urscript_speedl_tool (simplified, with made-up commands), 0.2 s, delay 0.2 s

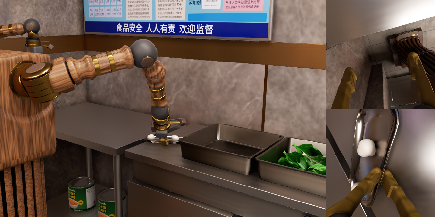R 7 516 1512, 9 80 59, -11 60 -79, 1. L -599 250 1744, 0 100 0, 79 0 -62, 100. Camera 536, 0 24 97, 100 0 0

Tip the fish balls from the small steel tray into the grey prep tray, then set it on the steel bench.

right: speedl(in_tool([-0.004, -0.087, -0.088, 0.11, 0.01, 0.01]), a=5)
right: rq_move(255)
left: speedl(in_tool([0.000, 0.000, 0.000, 0.00, 0.00, 0.00]), a=5)
left: rq_move(0)
